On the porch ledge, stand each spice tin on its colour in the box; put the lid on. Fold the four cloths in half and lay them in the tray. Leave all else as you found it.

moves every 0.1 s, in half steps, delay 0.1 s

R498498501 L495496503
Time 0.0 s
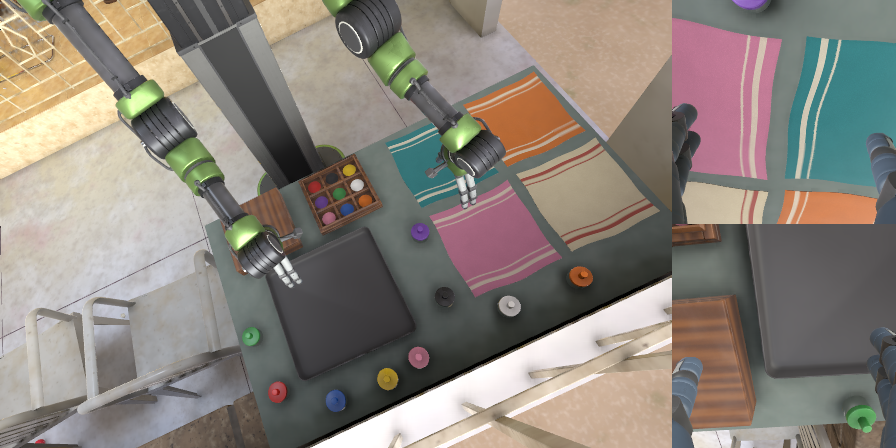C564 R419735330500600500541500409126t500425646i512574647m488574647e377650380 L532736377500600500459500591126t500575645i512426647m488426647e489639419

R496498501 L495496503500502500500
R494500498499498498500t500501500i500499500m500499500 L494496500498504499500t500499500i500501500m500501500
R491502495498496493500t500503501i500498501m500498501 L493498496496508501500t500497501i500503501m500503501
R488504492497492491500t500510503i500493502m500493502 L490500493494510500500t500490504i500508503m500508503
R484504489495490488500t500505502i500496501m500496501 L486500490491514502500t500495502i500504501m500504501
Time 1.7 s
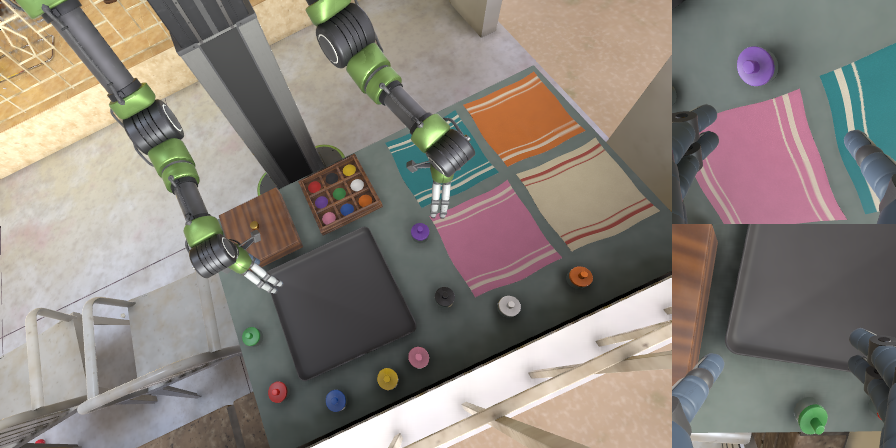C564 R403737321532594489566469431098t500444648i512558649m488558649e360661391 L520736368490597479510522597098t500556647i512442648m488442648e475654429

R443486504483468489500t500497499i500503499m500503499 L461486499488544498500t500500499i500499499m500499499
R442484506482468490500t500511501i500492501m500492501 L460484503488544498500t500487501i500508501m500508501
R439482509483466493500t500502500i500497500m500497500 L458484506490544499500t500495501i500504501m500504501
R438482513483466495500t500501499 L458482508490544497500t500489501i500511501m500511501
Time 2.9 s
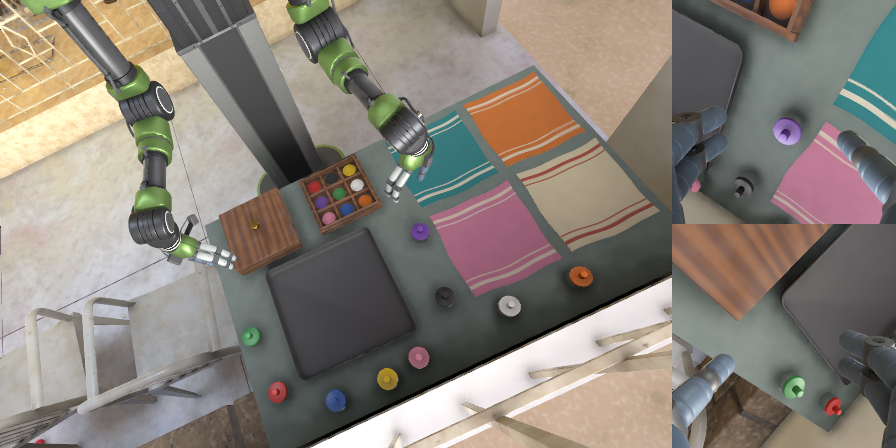C564 R374727328545588488587453486082t500452646i512550647m488550647e344670416 L501727372478595478572531562086t500550646i512448647m488448647e457666447

R427468541488466511500t500501500i500499500m500499500 L464466535498542491500t500488499i500512500m500512500
R426466545488466513500t500503500i500498500m500498500 L466466538498542491500t500502500i500503500m500503500
R425466547489466516500t500514499i500490500m500490500 L468464538499544489500t500501500
R424464550490468518500t500502500i500499500m500499500 L469462541500544487500i500500499m500500499
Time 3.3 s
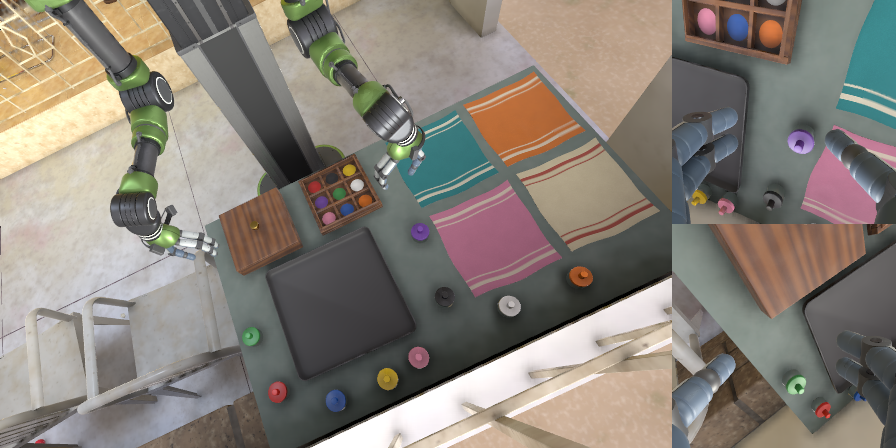C564 R362722335542590490591459506078t500453646i512548647m488548647e342671425 L496722378478596482586528543070t500543646i512456647m488456647e452669455

R426462551492468519500t500512498i500490499m500490499 L472460544502542488500t500499500i500500499m500500499
R425460555494470521500t500497500i500499500m500499500 L474458546502542488500t500497500i500502500m500502500
R425458557494470521500t500499500 L474456546502540486500t500489499i500507500m500507500
R424456559495470524500i500500501m500500501 L475454547502540486500t500497499i500503500m500503500
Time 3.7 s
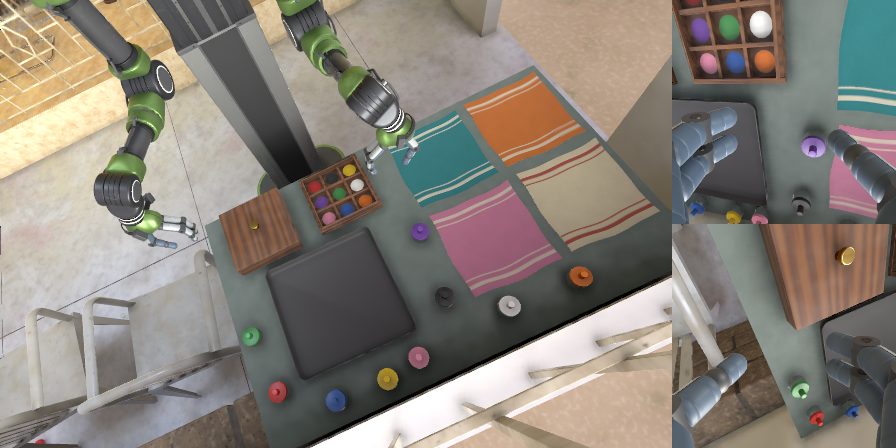C564 R350717342534594493592469524063t500460645i512541647m488541647e341670435 L492716384481597487595522521070t500543646i512456646m488456646e447670463

R424454559497470524500t500501500i500499500m500499500 L477454549505540485500t500489498i500511499m500511499
R428452560499472525500t500504500i500497500m500497500 L479452550505540485500t500502500i500502500m500502500
R430452558499474525500t500512499i500491499m500491499 L481454549505538485500t500501501
R435454558499476525500t500502500i500498500m500498500 L484454545505534485500i500499500m500499500
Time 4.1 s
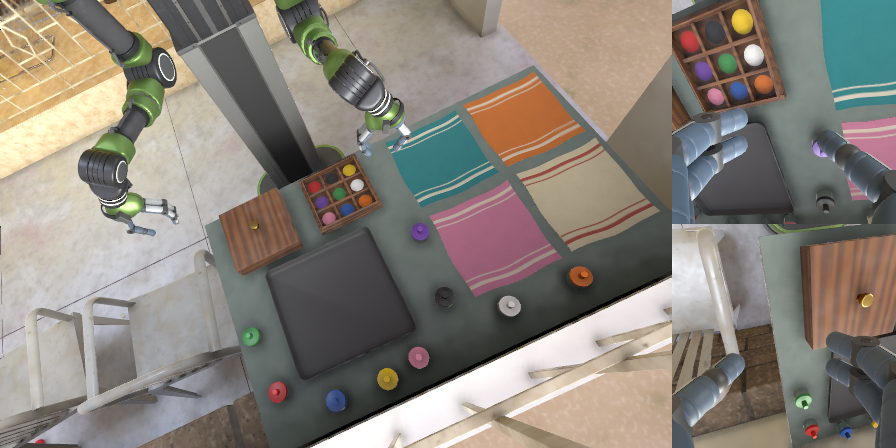C564 R338710352523597496590481539062t500461645i512540647m488540647e341669445 L488708392487599493599513500056t500536645i512463646m488463646e443671471

R440456553501478525500t500511498i500490499m500490499 L487458544505530485500t500499500i500501500m500501500
R448458549502482521500t500498501i500499500m500499500 L490460541504526487500t500496500i500503500m500503500
R453460544502484520500t500500501 L491464537503524489500t500488498i500509499m500509499
R459464540503486518500t500497501i500500501m500500501 L493468531505520491500t500498500i500501500m500501500
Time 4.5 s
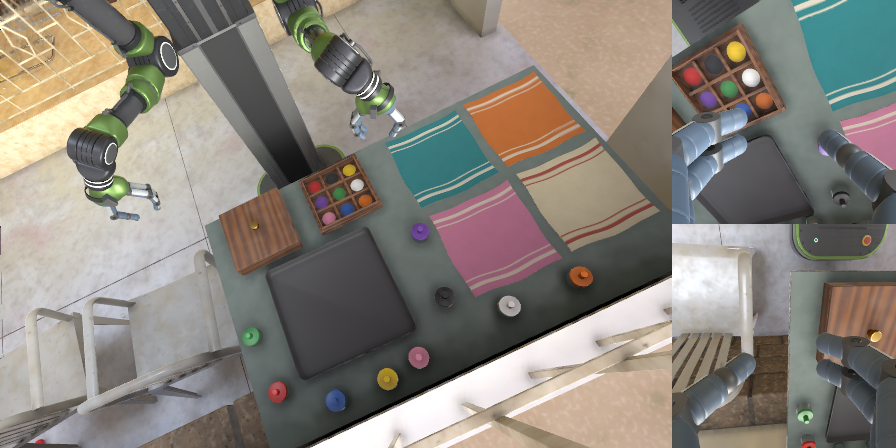C564 R329703360510599498587492549049t500468645i512533646m488533646e343667453 L486702399494600497599505484054t500535645i512464646m488464646e440670478

R465470533502488515500t500501500i500499500m500499500 L494472527505516491500t500489498i500509499m500509499
R471476527502492513500t500503500i500498500m500498500 L496476522504514493500t500501501i500499501m500499501
R479480523502494509500t500511498i500492499m500492499 L497482518502510494500t500496500i500504500m500504500
R485486516500496506500t500504499i500496499m500496499 L497488511501508496500t500505501i500499501m500499501
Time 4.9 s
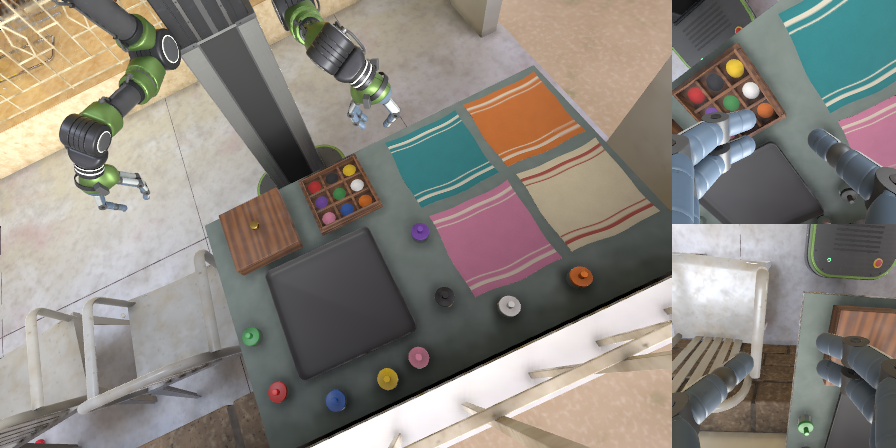C564 R323698365502600499584498554048t500468645i512533647m488533647e344666457 L486697403499600500597501475042t500528645i512470646m488470646e438670482

Rt500498500i500499500m500499500 L498492508
L499496504
Ri500502501m500502501
hold
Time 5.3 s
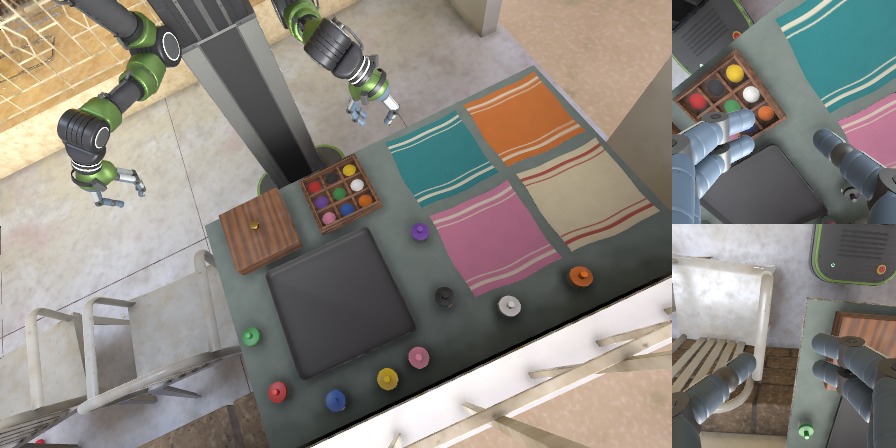C564 R322697367500600499583500556044t500469645i512530646m488530646e345665459 L486696404500600500596500472046t500532645i512469647m488469647e437670484

Ri500501500m500501500
B501501500
B507504500
B517510500
B529518500
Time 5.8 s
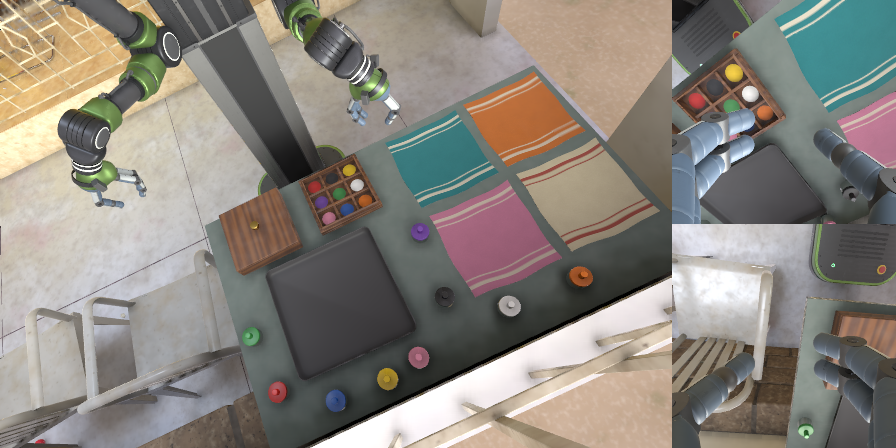C564 R323697366501600499583500556046t500468645i512531647m488531647e346665458 L486696403500600500596500472046t500532645i512469647m488469647e438670483

B539524500
B548529500
B554533501
B556535501
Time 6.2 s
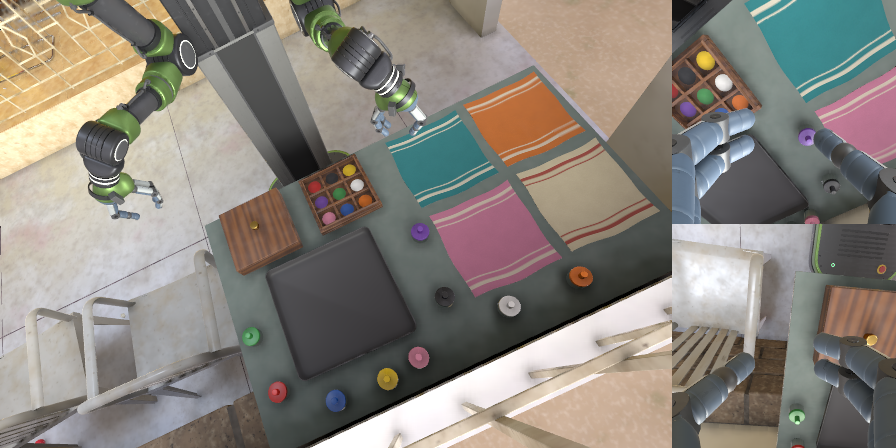C564 R339697354500600499583500556046t500468645i512531647m488531647e360665448 L503696392500600500596500472046t500532645i512469647m488469647e452670473

B556535501
B553532500
R496498505500500500500 B548529500
B540525500
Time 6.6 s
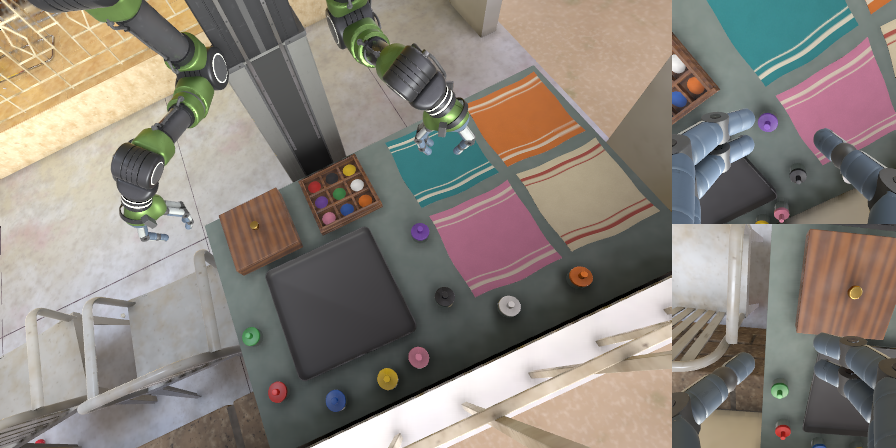C564 R362697339500600500583500556046t500468645i512531647m488531647e382665433 L526697376500600500596500472046t500532645i512469647m488469647e475670458

B531519500
B521512500
hold
hold
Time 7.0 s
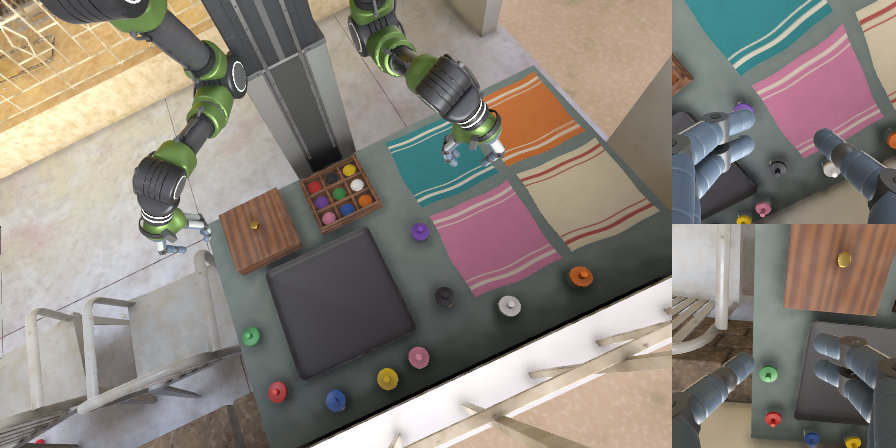C564 R374696331500600500583500556046t500468645i512531647m488531647e396665424 L538697368499600500596500472046t500532645i512469647m488469647e488670449

hold
hold
hold
hold
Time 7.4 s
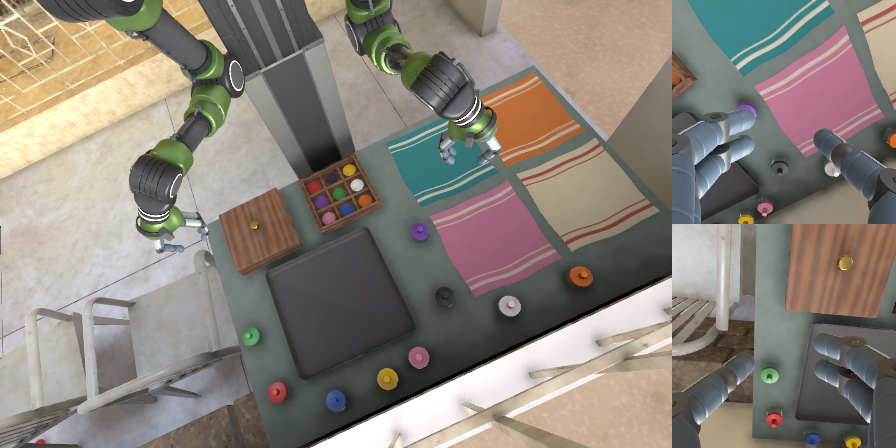C564 R372697332500600499583500556046t500468645i512531647m488531647e396665424 L536696370500600500596500472046t500532645i512469647m488469647e488670449

hold
hold
hold
hold
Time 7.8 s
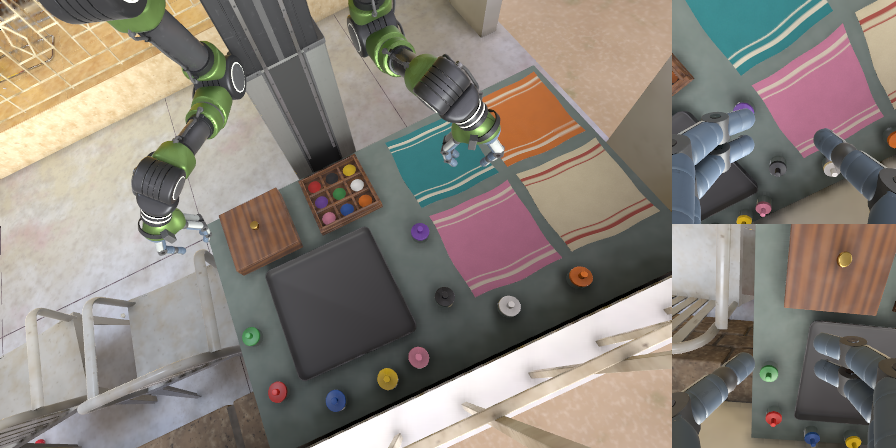C564 R373697331500600500583500556046t500468645i512531647m488531647e396665424 L537697369500600500596500472046t500532645i512469647m488469647e488670449

R497500503 L497498503
R499508502e500510500 L499508502e500510500
R500522500e500524500 L500522500e500524500
R500534500e500534500 L500534500e500534500
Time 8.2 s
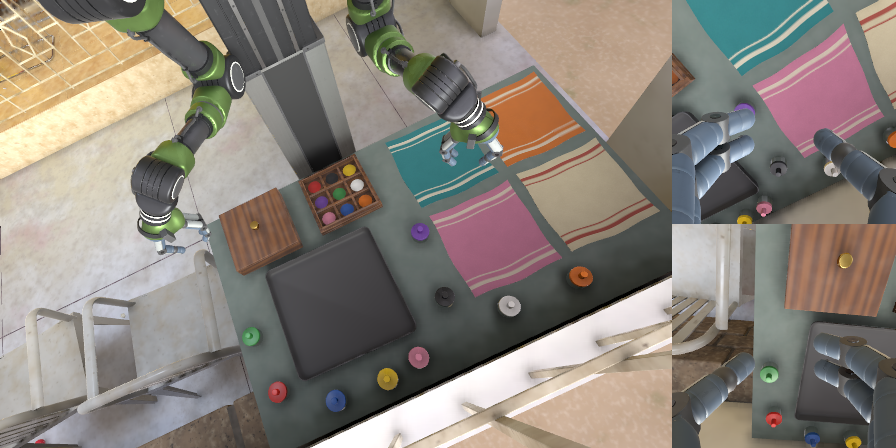C564 R373697331500600500583500556046t500468645i512531647m488531647e396665424 L536697369500600500596500472046t500532645i512469647m488469647e488670449

R500532500e500534500 L500532500e500534500
hold
hold
hold
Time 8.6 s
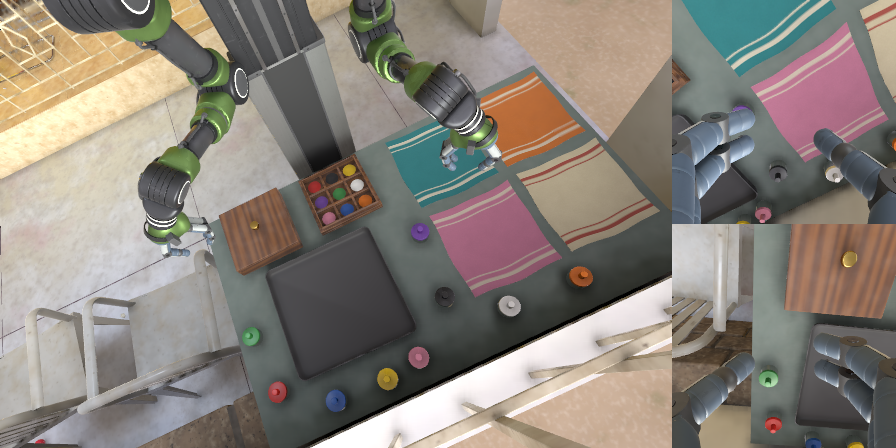C564 R373702331500600500583500556046t500468645i512531647m488531647e396670424 L537701369500600500596500472046t500532645i512469647m488469647e488675449

hold
R502504492500498500500 L494504498500502500500
R506508479500496500500 L485508493500504500500i500501500m500501500
R513516456500492500500t500501500i500499500m500499500 L472516488500510500500t500499500
R518522439500488500500t500500501 L462522480500514500500t500500501
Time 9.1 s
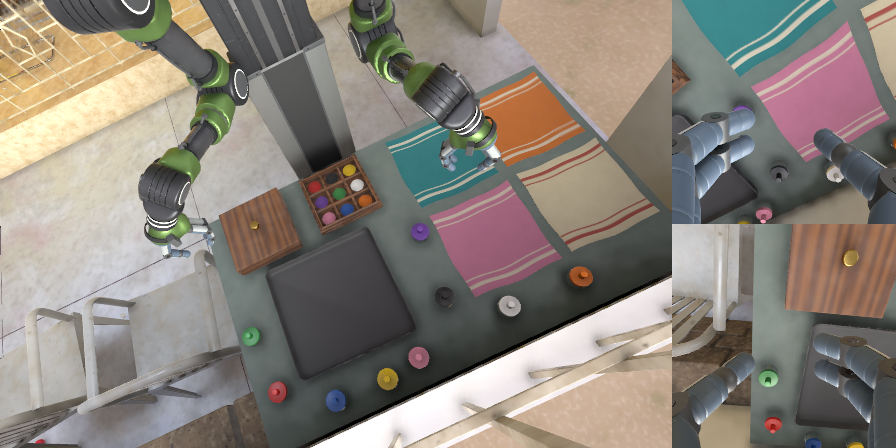C564 R373702330500600500583500556046t500468645i512531647m488531647e395671423 L536702368500600500596500472046t500532645i512469647m488469647e488675449

R524528421500484500500t500504499i500497499m500497499 L453528475500516500500t500496499i500503499m500503499
R524530413500484500500t500501500i500499500m500499500 L448532472500518500500t500499500i500501500m500501500
R528532408500482500500 L447534469500518500500
R528532408500482500500 L447534469500520500500t500500501
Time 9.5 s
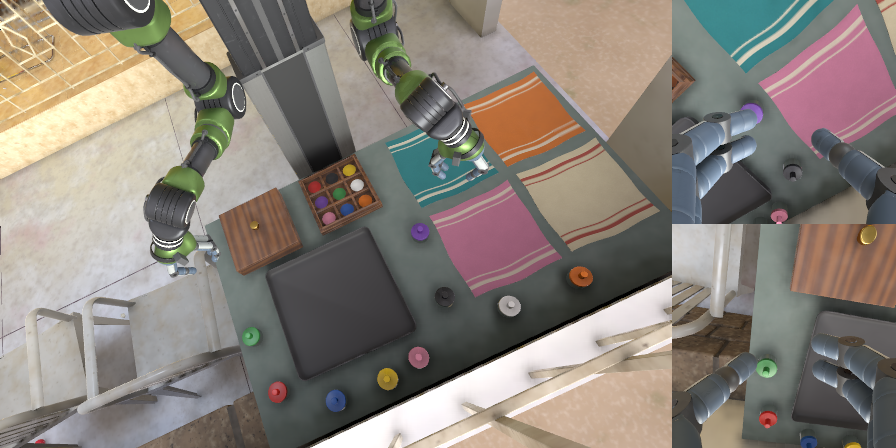C564 R377706319500600500578500562042t500470645i512529646m488529646e393673413 L529706365500600500593500464042t500530645i512471646m488471646e489675450

R528532408498482499500m500499500 L447534469500520500500
R528532408498482499500m500499500 L444534471499520502500i500501500m500501500
R528532408498482499500t500504499i500497499m500497499 L444534471499520502500
R528532408498482499500t500500501i500499500m500500501 L444534471499520502500t500498500
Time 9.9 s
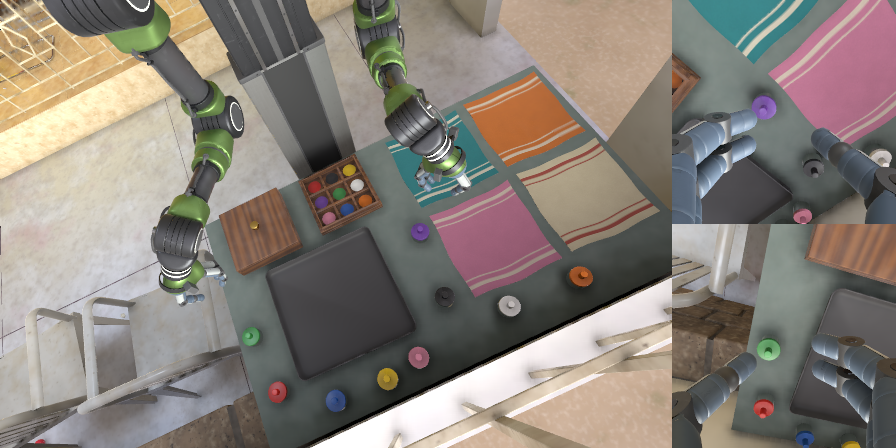C564 R381712304500600500572500570043t500470645i512530647m488529646e392675400 L521711360501600500589500454043t500530646i512471647m488471647e491675450

R526530412500484500500t500504499i500496499m500497499 L448532472498518499500t500499500
R525528418500486500500t500499500i500501500m500501500 L452528473498518499500i500501500m500501500
R520522433498488499500i500500501m500499500 L460524480500514500500
R514516452498490499500t500499501 L469516484499512502500
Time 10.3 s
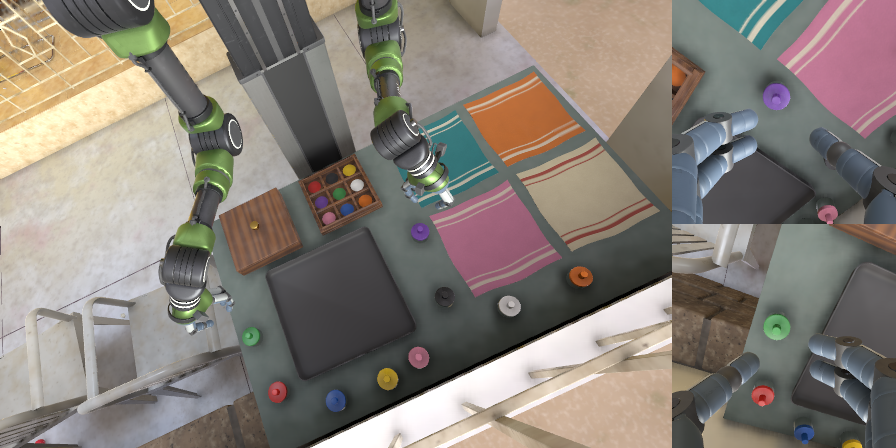C564 R385717290500600501565500576038t500472645i512527646m488527646e393676388 L513717355501600500584500445041t500529646i512472647m488472647e493675449

R508510473 L481510492
hold
hold
hold
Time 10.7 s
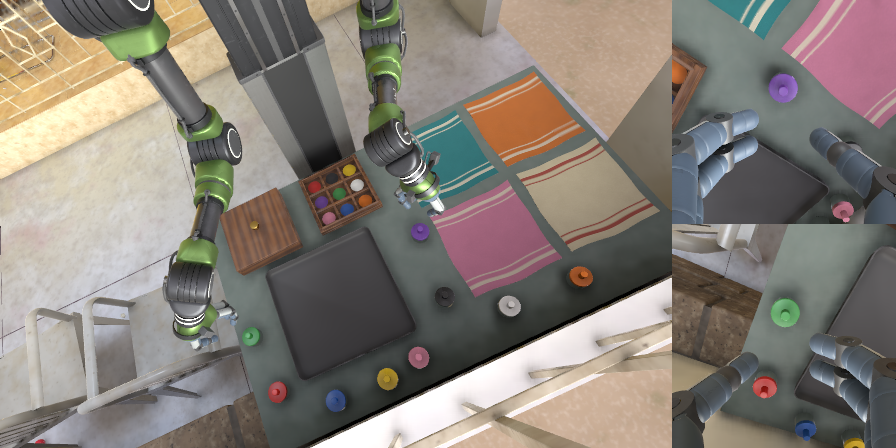C564 R387719283500600500562500579040t500471646i512528647m488527647e393675382 L509719352500600500581500441040t500529646i512472647m488472647e493675448

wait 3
L501498502
hold
R501496504
hold
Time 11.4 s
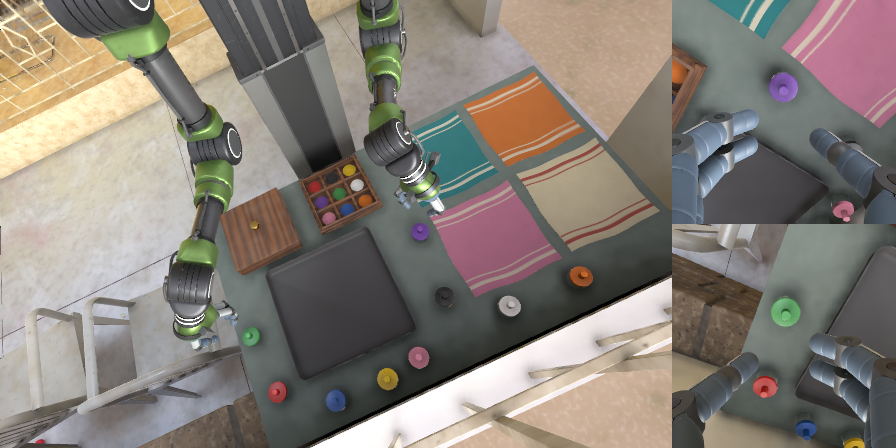C564 R387719283500600500562500579040t500471646i512528647m488527647e393675383 L509719352500600500581500441040t500529646i512472647m488472647e493675448

hold
R499498502
hold
R499504502 L499504502
R499514502e501516498 L499516502e500516500
R499532502e501534498 L499532502e500534500
